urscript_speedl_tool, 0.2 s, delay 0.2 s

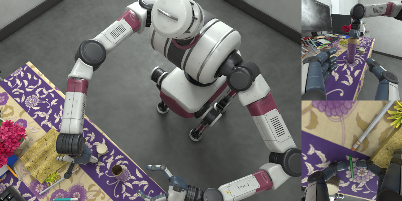R -281 1007 231, -5 100 0, -97 -5 23, 18, tips 0 -19 128, 23 102 130, 0 17 131, -23 102 129. L -25 922 137, -95 7 29, 29 0 96, 75, tips 0 47 145, 23 -45 147, 0 -45 147, -23 -45 147. Camera 1757, -1 90 45, 100 1 0

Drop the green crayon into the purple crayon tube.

speedl(in_tool([0.000, 0.000, 0.000, 0.00, 0.00, 0.00]), a=5) # right
rq_move(239) # right
set_thumb([0.000, 0.000, 0.000]) # right
set_index([0.000, 0.000, 0.000]) # right
set_middle([0.000, -0.006, 0.000]) # right
set_ring([0.000, 0.000, 0.000]) # right
speedl(in_tool([0.000, 0.000, 0.000, 0.00, 0.00, 0.00]), a=5) # left
rq_move(103) # left
set_thumb([0.000, 0.000, 0.000]) # left
set_index([0.000, 0.000, 0.000]) # left
set_middle([0.000, 0.000, 0.000]) # left
set_ring([0.000, 0.000, 0.000]) # left
